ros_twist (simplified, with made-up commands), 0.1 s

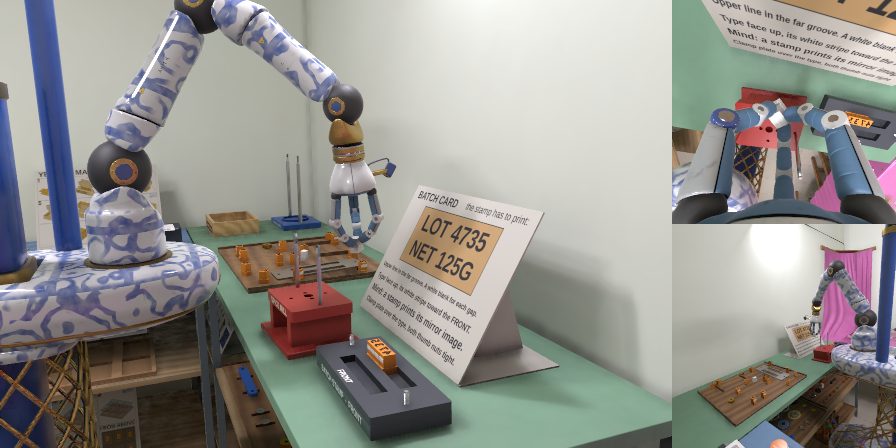R 480 -128 193, 11 4 -99, -30 -95 -7, 14, tips 0 -19 147, 8 4 142, -15 9 147. Base. Camera 98 -1133 422, 31 93 -18, 95 -32 -3

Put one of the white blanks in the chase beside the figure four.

twist: {linear: {x: -0.041, y: -0.236, z: 0.004}, angular: {x: 0.10, y: 0.00, z: -0.80}}
gripper: {position: 0.000}
thumb: {thumb_x: 0.000, thumb_y: 0.000, thumb_z: 0.000}
index: {index_x: 0.000, index_y: 0.000, index_z: 0.000}
middle: {middle_x: 0.000, middle_y: 0.000, middle_z: 0.000}
cmd_vel: {linear: {x: 0.000, y: 0.000}, angular: {z: 0.00}}
